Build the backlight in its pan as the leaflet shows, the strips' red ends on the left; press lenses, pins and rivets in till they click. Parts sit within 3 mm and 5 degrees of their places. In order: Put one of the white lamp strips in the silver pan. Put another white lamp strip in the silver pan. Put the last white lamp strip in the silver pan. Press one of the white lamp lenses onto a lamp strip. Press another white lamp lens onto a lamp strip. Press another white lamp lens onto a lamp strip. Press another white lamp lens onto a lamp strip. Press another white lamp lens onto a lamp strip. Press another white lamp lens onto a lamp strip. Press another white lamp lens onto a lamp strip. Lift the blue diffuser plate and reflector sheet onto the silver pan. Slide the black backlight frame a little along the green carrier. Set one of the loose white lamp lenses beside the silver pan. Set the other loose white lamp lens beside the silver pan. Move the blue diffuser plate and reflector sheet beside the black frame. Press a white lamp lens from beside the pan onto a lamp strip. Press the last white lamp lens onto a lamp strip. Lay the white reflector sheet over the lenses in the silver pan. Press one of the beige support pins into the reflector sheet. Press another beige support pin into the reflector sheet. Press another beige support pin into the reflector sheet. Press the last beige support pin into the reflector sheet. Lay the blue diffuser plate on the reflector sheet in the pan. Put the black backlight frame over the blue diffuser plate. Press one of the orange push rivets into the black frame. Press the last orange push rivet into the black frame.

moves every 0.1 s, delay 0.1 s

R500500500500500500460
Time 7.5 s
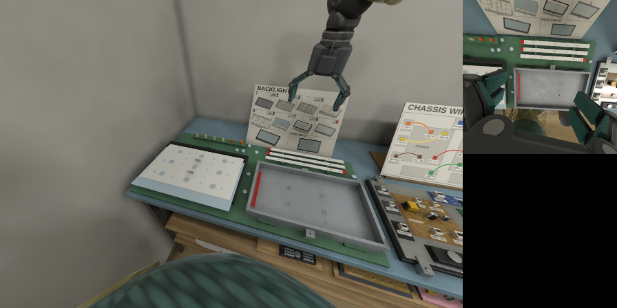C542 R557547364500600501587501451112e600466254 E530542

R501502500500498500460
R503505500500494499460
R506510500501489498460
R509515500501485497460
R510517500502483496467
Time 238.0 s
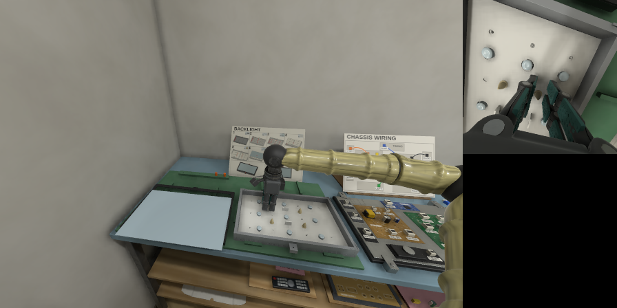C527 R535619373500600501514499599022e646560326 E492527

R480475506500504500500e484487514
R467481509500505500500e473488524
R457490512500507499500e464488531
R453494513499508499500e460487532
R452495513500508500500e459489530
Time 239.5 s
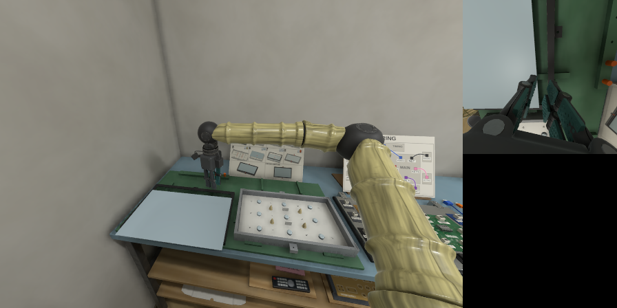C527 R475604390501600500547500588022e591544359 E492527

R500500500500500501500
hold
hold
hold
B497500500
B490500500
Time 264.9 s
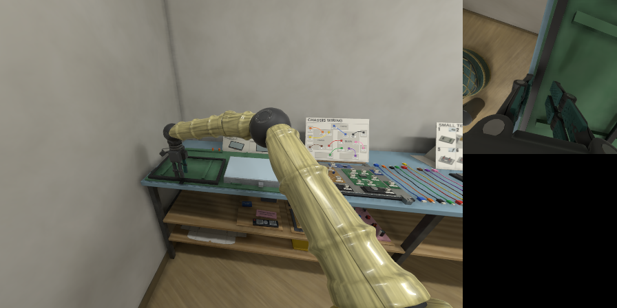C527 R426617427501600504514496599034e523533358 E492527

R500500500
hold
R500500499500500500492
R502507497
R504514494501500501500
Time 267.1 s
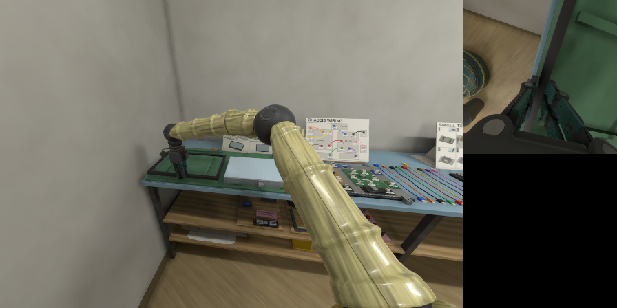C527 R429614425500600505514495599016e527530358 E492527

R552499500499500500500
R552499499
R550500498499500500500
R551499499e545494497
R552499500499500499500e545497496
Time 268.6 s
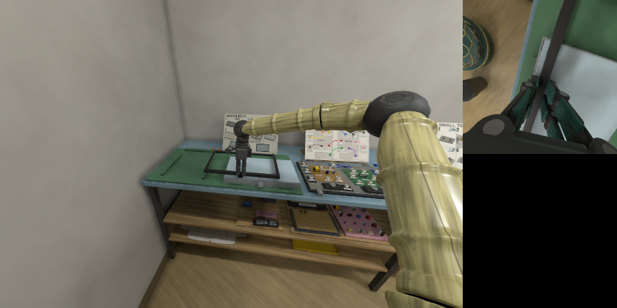C527 R511612424499600501513499599016e597522346 E492527

R525499499
R511499500
hold
hold
hold
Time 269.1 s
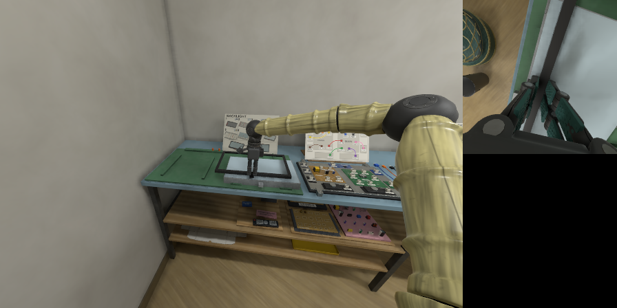C527 R523612424500600500514500599016e606523343 E492527

R505499496
R512497492500499500500
R518496488499499501500
R520496486498500500500e520502488
R518498487
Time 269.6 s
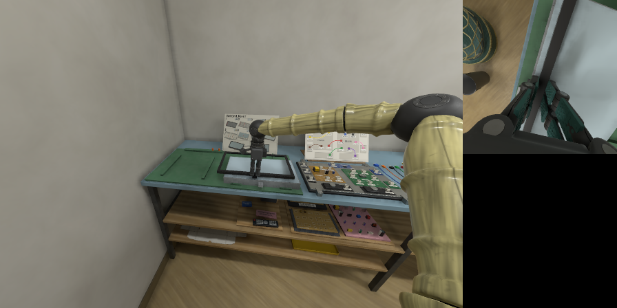C527 R528611421499600499513501599016e610522340 E492527

R514499491499500500500
R507501495
R502503498
R501503500500500499500
R502502500
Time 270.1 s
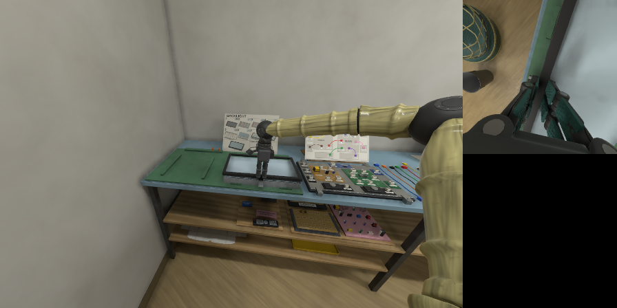C527 R534612417499600497513503599016e616523336 E492527

R502502499500500501500
R500503498499500502500
R499502498
R499501497
R499502497502500499500
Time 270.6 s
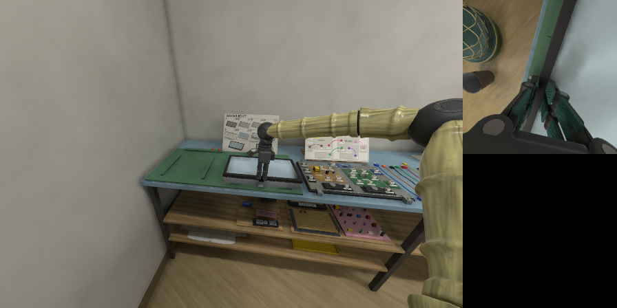C527 R535613416498600496513505599016e617524336 E492527

R499503498
R499504499
R499505499502500500500
R499505500
R500504500502500500500
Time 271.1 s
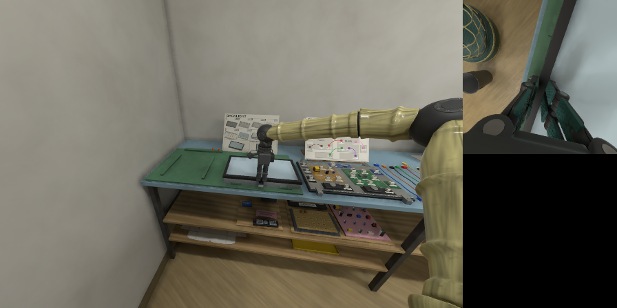C527 R534616416499600498513502599016e617524336 E492527

R500503500
hold
hold
R500501500
R499500500500499500510
hold
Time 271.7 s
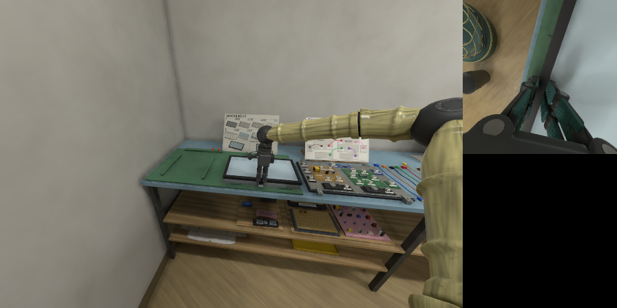C527 R534616416499600500513500599016e617524336 E492527

R499500500500500500500
hold
R500499500
R500493500e503501499
R499486500
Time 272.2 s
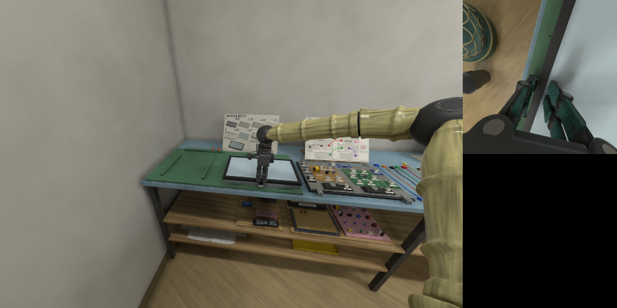C527 R534616416499600500513500599026e617523336 E492527

R497481503500504500500
R492480506500510500500
R489485509500515500500
R487490511500517499500e484493506
R487492512500518499500
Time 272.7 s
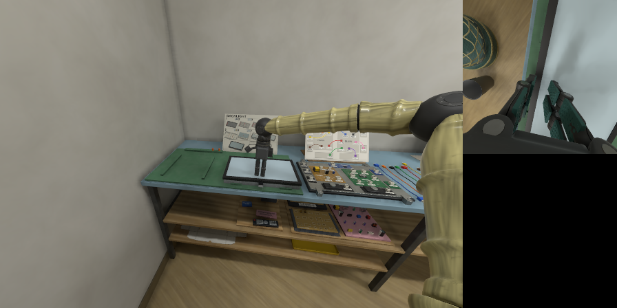C527 R532608418499600500527500596026e614520336 E492527

R487493512500518500500
R489494508501514500500
R493496506501509500500
R497498503500505500500
hold
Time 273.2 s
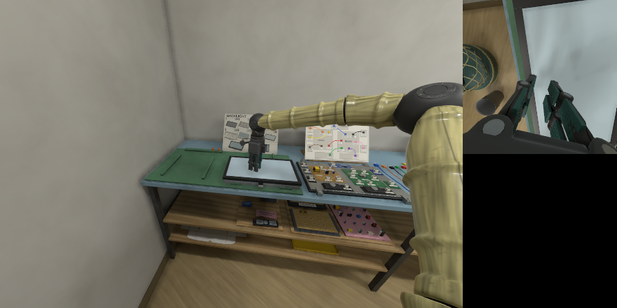C527 R526604424499600500552500585026e606516339 E492527

hold
hold
hold
hold
B508500504
B521500511
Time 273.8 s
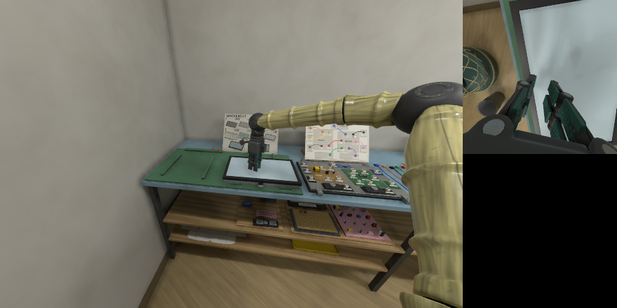C527 R526604424499600500554500584026e605516339 E492527

B534501518
B545501524
R498500501 B553501526
B556501529
R498500500 B555502529
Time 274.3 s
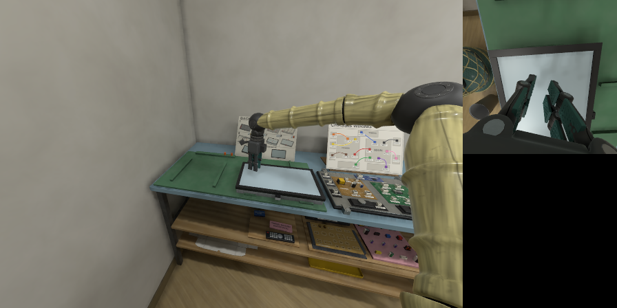C527 R525604424499600500554500584026e607516335 E492527

B549501526
B540501520
B528500515
R501499499 B513500506
hold
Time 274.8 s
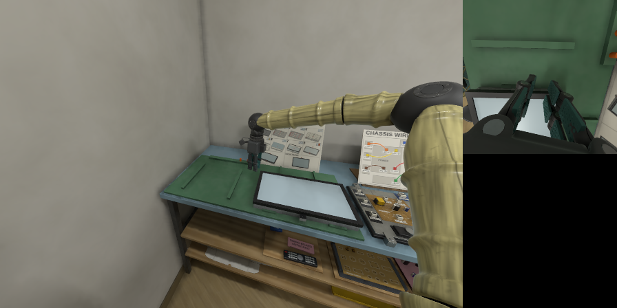C527 R525605424500600500554500584026e605516337 E492527

R501497497
hold
hold
hold
hold
